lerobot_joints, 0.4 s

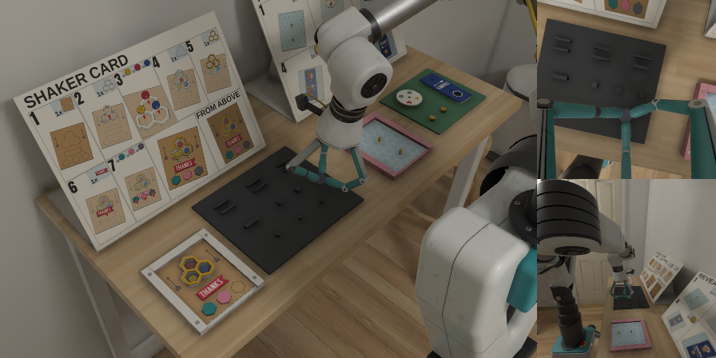R joints 125 42 -121 126 -89 64 4, 434 -101 31, 19 5 -98, -23 -97 -9, 15, tips 0 -14 167, 12 7 167, -13 7 167. Torso joints 268. Camera -87 468 808, 54 -46 -71, -65 -76 0
{"j1.pos": 125.5, "j2.pos": 42.1, "j3.pos": -121.5, "j4.pos": 125.7, "j5.pos": -89.2, "j6.pos": 64.4, "j7.pos": 3.9, "grip.pos": 9, "thumb_x.pos": 0.0, "thumb_y.pos": -13.9, "thumb_z.pos": 166.5, "index_x.pos": 11.6, "index_y.pos": 6.6, "index_z.pos": 167.2, "middle_x.pos": -13.1, "middle_y.pos": 6.7, "middle_z.pos": 167.2, "t1.pos": 268.3}

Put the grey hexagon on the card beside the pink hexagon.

{"j1.pos": 127.9, "j2.pos": 39.3, "j3.pos": -117.3, "j4.pos": 138.8, "j5.pos": -110.7, "j6.pos": 61.6, "j7.pos": 26.6, "grip.pos": 0, "thumb_x.pos": 0.0, "thumb_y.pos": -9.4, "thumb_z.pos": 164.3, "index_x.pos": 5.5, "index_y.pos": 1.6, "index_z.pos": 164.2, "middle_x.pos": -5.1, "middle_y.pos": 3.0, "middle_z.pos": 163.3, "t1.pos": 269.6}
